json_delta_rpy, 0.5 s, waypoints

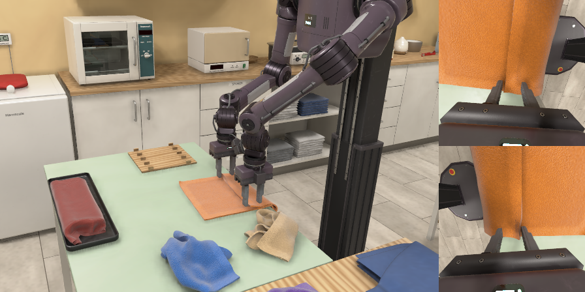R 393 -111 823, -1 0 -100, 100 -1 -1, 40. L 410 105 824, 0 0 -100, -100 1 0, 40. Base. Camera 1046 1099 1482, -43 -82 -38, -89 45 2

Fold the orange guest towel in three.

{"right": {"position": {"x": 152.3, "y": -3.4, "z": 28.2}, "rotation": {"roll": 0.0, "pitch": -0.1, "yaw": 0.0}}, "left": {"position": {"x": 141.6, "y": 1.6, "z": 28.1}}, "base": {"forward": -0.1, "left": 0.0, "turn_left": 0.0}}
